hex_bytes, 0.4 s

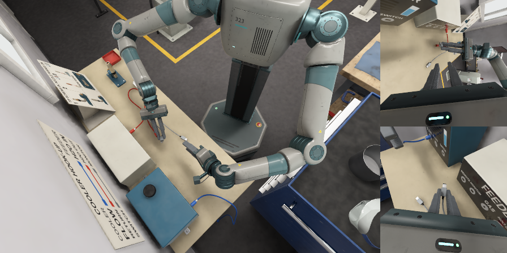R -223 956 406, 15 78 -61, -99 11 -10, 17. L -77 869 317, -57 50 65, -33 -87 38, 28. Base. Camera 1862, -7 90 43, 100 7 0

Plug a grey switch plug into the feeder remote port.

7E493386D5EB704AECFFF800800800800800800C86800800800
